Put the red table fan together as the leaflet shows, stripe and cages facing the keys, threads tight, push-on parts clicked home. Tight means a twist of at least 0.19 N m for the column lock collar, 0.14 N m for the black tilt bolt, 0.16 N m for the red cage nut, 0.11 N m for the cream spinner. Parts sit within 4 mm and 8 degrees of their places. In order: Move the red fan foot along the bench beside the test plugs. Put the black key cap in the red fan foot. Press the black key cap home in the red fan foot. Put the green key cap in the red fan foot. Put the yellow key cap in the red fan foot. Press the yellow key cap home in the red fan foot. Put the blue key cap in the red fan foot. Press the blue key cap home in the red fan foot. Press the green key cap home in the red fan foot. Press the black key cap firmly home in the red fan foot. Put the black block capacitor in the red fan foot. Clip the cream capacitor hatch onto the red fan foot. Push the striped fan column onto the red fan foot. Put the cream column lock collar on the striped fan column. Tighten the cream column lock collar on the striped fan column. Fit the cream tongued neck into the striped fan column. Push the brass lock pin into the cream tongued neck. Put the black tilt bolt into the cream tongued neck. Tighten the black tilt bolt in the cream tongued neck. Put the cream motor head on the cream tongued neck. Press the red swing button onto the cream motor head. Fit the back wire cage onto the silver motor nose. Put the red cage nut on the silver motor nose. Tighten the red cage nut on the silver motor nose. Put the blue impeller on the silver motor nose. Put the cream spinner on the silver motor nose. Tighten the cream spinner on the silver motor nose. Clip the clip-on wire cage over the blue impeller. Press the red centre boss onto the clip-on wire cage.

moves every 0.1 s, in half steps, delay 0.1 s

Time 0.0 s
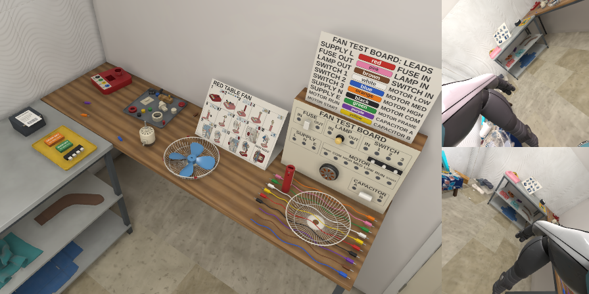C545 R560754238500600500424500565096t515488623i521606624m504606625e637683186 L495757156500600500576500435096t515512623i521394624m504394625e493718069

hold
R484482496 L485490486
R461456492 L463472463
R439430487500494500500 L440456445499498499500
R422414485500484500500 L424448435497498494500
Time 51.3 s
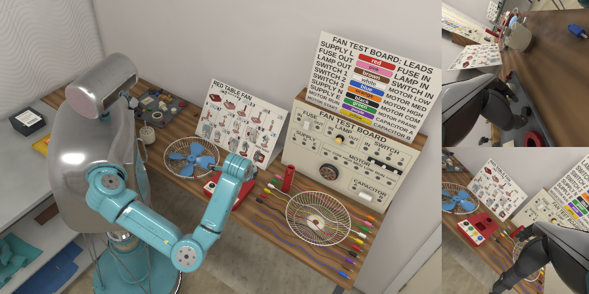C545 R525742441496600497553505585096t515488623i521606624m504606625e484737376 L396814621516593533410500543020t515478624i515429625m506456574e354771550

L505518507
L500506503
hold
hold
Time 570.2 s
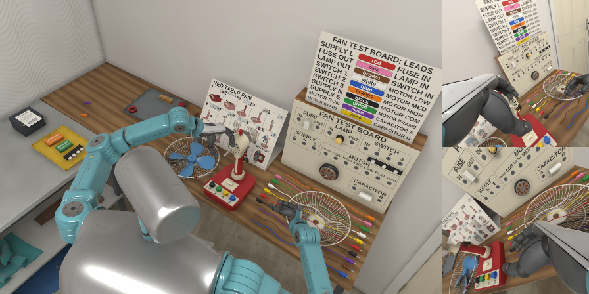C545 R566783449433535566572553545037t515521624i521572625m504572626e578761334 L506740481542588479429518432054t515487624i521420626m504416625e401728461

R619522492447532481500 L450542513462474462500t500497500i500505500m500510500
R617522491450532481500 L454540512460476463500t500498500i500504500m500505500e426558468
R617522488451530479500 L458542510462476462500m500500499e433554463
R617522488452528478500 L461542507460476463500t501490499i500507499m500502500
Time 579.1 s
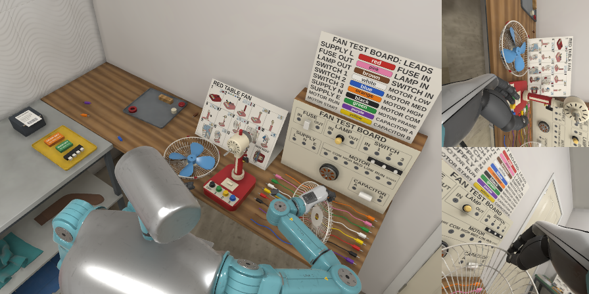C545 R596754441568561542561422514000t515538624i521549625m502548625e587745355 L476784474595480525502425434039t515480624i521426625m504426625e386788390

R422472502509476467500
R420472505510476468500
R418474506511476470500
R418474509513476471500
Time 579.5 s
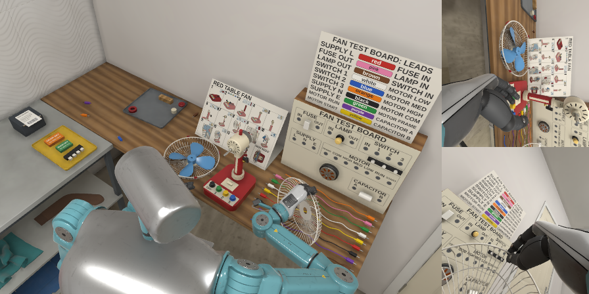C545 R579747442571540558538409516000t515539624i521549625m502548625e586747357 L476784474595480525502425434039t515480624i521426625m504426625e386788390

R417474511512478475500
R417476513512478478500
R416476515512478481500
R417476516511480485500
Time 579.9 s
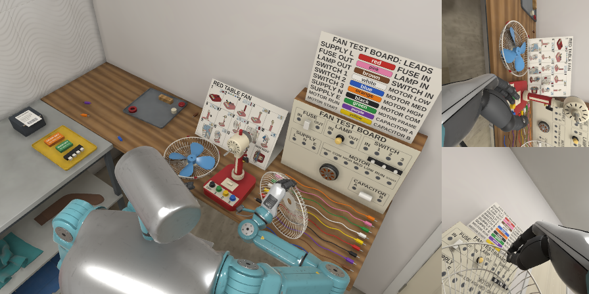C545 R561741445566523572519403513000t515539624i521549625m502548625e582752362 L476784474595480525502425434039t515480624i521426625m504426625e386788390

R417476519507480490500
R419476520504480496500
R419476520503480497500t503529486
R420478522501482499500
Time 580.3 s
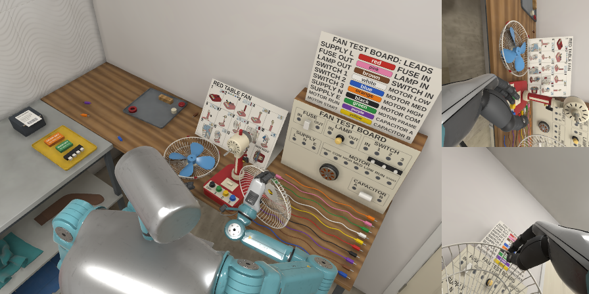C545 R542736450556517581513402511000t515539624i521550625m502548625e576757371 L476784474595480525502425434039t515480624i521426625m504426625e386788390

R422478523500484500500e465510550
R425478526500484500500e464504551
R426480527500484500500e462504550
R427484526500486500500e460506547 L500500500
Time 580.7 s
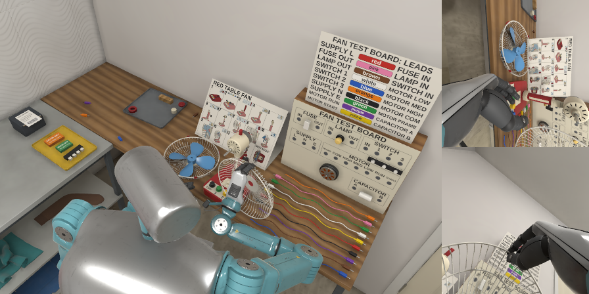C545 R525731455546517587512402513000t515539624i521550625m502548625e568759382 L476784474595480525502425434039t515480624i521426625m504426625e386788390

R430482528501488499500e457504547
R432482530501490499500e454500547
R435484532500494500500e448500547
R439484534e444498546
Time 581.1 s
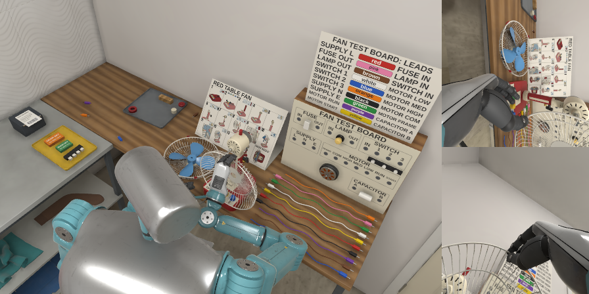C545 R510728462540516590510401513000t515539624i521550625m502548625e557759392 L476784474595480525502425434039t515480624i521426625m504426625e386788390

R442484536e445496542
R448484539t502529486i498482491m503491495e449492538
R466488540
R485492537
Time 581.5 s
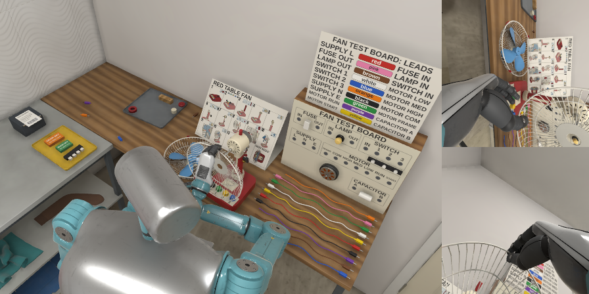C545 R500725470540516590510401513000t516539624i521550625m508548625e546758400 L476784474595480525502425434039t515480624i521426625m504426625e386788390

R494496527
R496498513501498501500
R499498504
hold
